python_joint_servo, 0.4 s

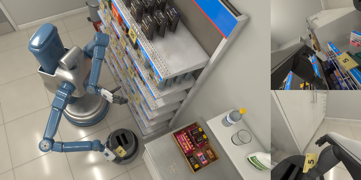R joints -7 68 -6 113 -143 46 -90, 679 -501 489, 35 46 -82, 74 -66 -5, 135, tips 22 -12 176, 34 144 178, 9 145 178, -14 57 94, -31 56 84. L joints 151 -9 -116 127 63 -89 62, 572 -77 922, 73 65 -20, -67 74 -5, 136, tips 21 16 175, 30 -148 177, 6 -149 178, -18 -150 173, -40 -147 146. Torso joints 15. Camera 881 -805 2550, -12 44 -89, 94 33 4
right.servo_j([-0.130, 1.186, -0.111, 1.979, -2.496, 0.806, -1.564])
right.gripper.move(0.135)
right.move_thumb(0.022, -0.012, 0.176)
right.move_index(0.034, 0.144, 0.178)
right.move_middle(0.009, 0.145, 0.178)
right.move_ring(-0.014, 0.057, 0.094)
right.move_little(-0.031, 0.056, 0.084)
left.servo_j([2.643, -0.151, -2.022, 2.218, 1.104, -1.555, 1.075])
left.gripper.move(0.136)
left.move_thumb(0.021, 0.016, 0.175)
left.move_index(0.030, -0.148, 0.177)
left.move_middle(0.006, -0.149, 0.178)
left.move_ring(-0.018, -0.150, 0.173)
left.move_little(-0.040, -0.147, 0.146)
torso.move(0.015)

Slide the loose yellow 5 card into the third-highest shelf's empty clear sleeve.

right.servo_j([-0.111, 1.227, -0.119, 1.886, -2.242, 0.777, -1.597])
right.gripper.move(0.103)
right.move_thumb(0.022, 0.006, 0.177)
right.move_index(0.033, 0.127, 0.178)
right.move_middle(0.009, 0.127, 0.178)
right.move_little(-0.030, 0.056, 0.084)
